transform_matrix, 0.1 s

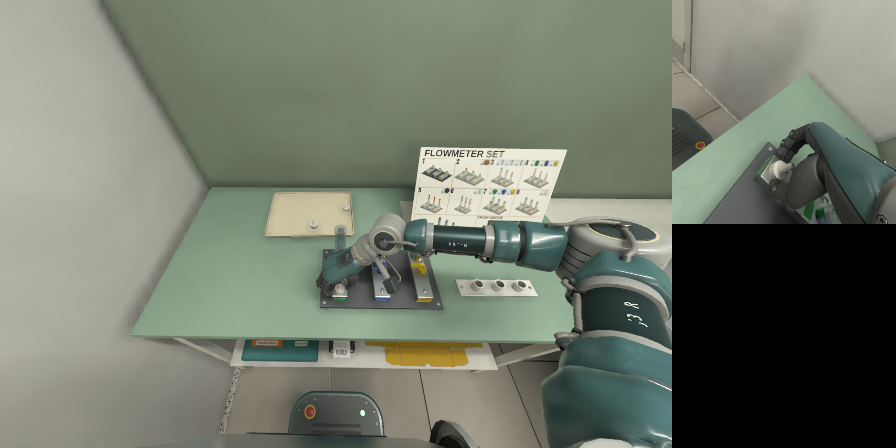R 382 -3 910, 0 0 -100, -19 98 0, 34, tips 16 22 124, 24 71 125, 7 70 125, -10 41 58, -22 41 52. Base. Camera 130 -2 1477, 64 1 -77, 2 -100 0
matrix: -0.983 -0.186 -0.001 0.382 -0.186 0.983 0.003 -0.003 0.001 0.004 -1.000 0.910; gripper: 0.034; thumb: 0.016 0.022 0.124; index: 0.024 0.071 0.125; middle: 0.007 0.070 0.125; ring: -0.010 0.041 0.058; little: -0.022 0.041 0.052
base: 0.000 0.000 0.000

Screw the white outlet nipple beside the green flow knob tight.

matrix: -0.885 -0.465 -0.002 0.382 -0.465 0.885 -0.005 -0.004 0.004 -0.003 -1.000 0.910; thumb: 0.015 0.022 0.124; middle: 0.007 0.071 0.125; ring: -0.010 0.041 0.062; little: -0.021 0.040 0.056
